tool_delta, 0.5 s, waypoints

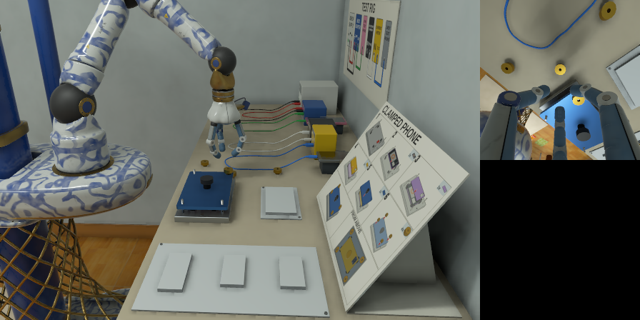R -47 412 1065, 0 100 1, 30 0 -95, 38, tips 0 -27 146, 23 14 147, -23 13 147. Base. Camera 505, 0 38 92, 100 1 0

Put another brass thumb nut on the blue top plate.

R520489525500500384499t500500500i500500500m500500499 B500500500
